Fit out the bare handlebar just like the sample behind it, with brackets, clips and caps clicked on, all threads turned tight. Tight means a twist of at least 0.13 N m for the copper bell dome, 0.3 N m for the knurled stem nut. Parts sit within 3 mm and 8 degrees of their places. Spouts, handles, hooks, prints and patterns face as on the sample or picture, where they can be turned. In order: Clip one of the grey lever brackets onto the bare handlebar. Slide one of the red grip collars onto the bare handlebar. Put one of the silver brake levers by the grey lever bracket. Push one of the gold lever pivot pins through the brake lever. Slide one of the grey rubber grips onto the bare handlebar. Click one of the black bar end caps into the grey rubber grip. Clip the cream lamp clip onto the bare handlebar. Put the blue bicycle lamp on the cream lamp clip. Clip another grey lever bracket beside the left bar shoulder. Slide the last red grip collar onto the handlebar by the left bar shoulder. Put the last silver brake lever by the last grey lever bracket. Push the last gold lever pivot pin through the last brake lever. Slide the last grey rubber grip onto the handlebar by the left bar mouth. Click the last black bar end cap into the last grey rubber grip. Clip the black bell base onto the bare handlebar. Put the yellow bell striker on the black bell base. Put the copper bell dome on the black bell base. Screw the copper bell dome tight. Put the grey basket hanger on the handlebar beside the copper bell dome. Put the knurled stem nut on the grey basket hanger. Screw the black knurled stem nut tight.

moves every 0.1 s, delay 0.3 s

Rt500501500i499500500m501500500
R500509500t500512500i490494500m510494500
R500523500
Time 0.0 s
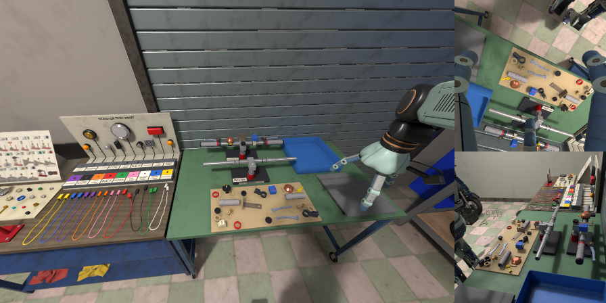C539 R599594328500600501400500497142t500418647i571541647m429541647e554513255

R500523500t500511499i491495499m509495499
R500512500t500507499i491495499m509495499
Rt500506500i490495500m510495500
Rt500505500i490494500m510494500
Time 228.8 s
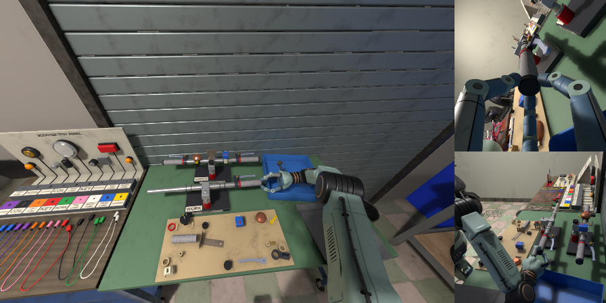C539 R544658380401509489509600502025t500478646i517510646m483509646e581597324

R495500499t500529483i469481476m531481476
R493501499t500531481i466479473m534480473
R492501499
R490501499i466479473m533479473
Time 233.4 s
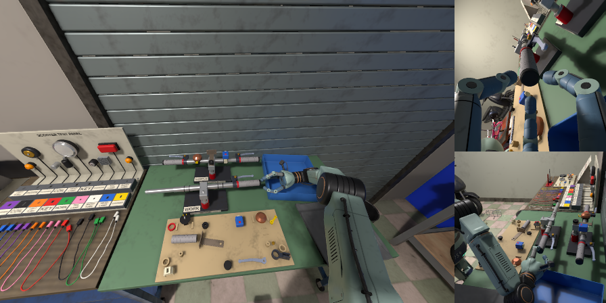C539 R547657381401509489509600502040t500472646i524514646m476515646e582598324

R500499500501499499500t500495500i505503500m495502500
R500496500506499493500
R498492500511499487500
R495491499515497483500t500498500i502501500
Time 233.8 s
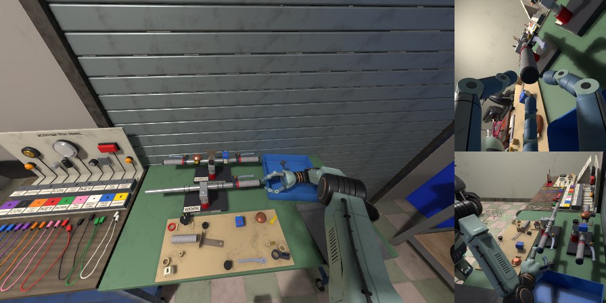C539 R548657381401509489509600502041t500471646i524514646m476515646e583599324

R493492498517495480500
R492492498517494479500
R492493499516493479500
R492493499516492479500
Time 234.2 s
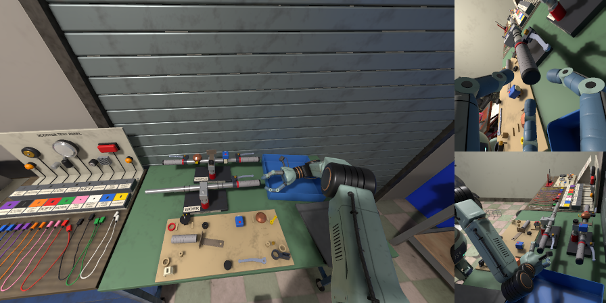C539 R547655381405531490528594520051t500466646i529517646m471517646e581586323

R492494499515491479500
R493494499515490479500
R493494499514489478500
R492493499513488478500
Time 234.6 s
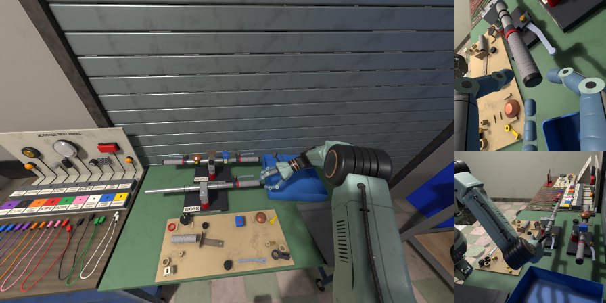C539 R544653380418557491549576542051t500466646i529517646m471517646e573566318

R491494499511487478500
R491495499510487478500
R491495499509486478500
R491494498508485478500
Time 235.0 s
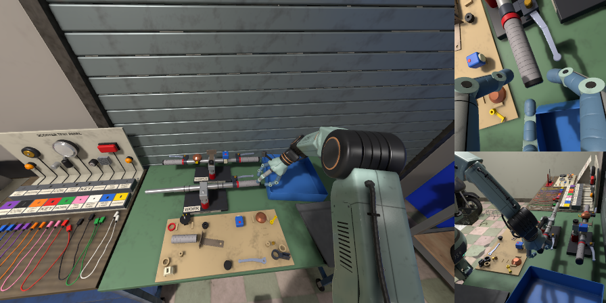C539 R541651380445583495560543567051t500466646i529517646m471517646e563552312

R490494499507485478500
R489493499505485478500
R489493499504486479500
R493495500502491486500
